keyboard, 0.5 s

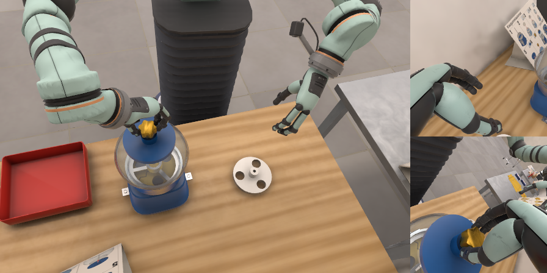R -78 502 305, 0 100 0, 86 0 51, 29, tips 14 18 104, 18 60 105, 4 60 106. L 191 483 340, -43 90 4, 9 0 100, 55, tips 13 -6 105, 18 -73 105, 3 -73 105. Camera 825, 7 86 50, 100 -8 0

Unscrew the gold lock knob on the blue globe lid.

R> f1 w1 e37 z7 thumb 0 -17 3 index 1 12 2 middle 0 9 2
